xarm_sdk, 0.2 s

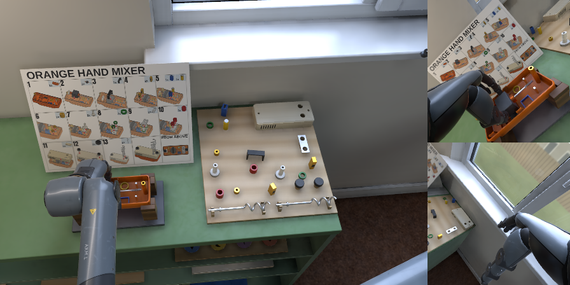R 421 -331 404, 0 0 -100, 100 0 0, 96, tips 17 -13 122, 29 106 123, 6 107 125, -18 107 121. L 593 431 117, 4 1 -100, -91 41 -3, 23, tips 16 -19 123, 26 -71 125, 6 -45 63, -14 -42 56. Camera 104 381 1011, 48 -24 -84, -41 -91 4
right.set_servo_cartesian([421.3, -330.6, 404.5, -179.9, -0.1, 89.7])
right.set_gripper_position(850)
right.move_thumb(16.9, -12.7, 121.9)
right.move_index(29.1, 106.0, 123.5)
right.move_middle(5.6, 107.0, 124.6)
right.move_ring(-18.0, 106.8, 121.1)
left.set_servo_cartesian([593.0, 431.4, 117.0, -178.1, 1.8, -114.5])
left.set_gripper_position(202)
left.move_thumb(16.4, -18.7, 123.4)
left.move_index(25.7, -70.9, 124.9)
left.move_middle(5.6, -45.2, 63.0)
left.move_ring(-13.5, -42.5, 56.1)

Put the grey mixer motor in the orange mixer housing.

right.set_servo_cartesian([420.9, -331.0, 404.5, -179.9, -0.1, 89.7])
right.move_thumb(16.8, -12.7, 121.9)
right.move_index(29.1, 105.9, 123.5)
left.set_servo_cartesian([593.1, 431.4, 116.9, -178.1, 1.8, -114.4])
left.set_gripper_position(76)
left.move_thumb(17.4, -23.2, 123.0)
left.move_index(25.2, -65.4, 123.9)
left.move_ring(-13.4, -42.5, 56.0)
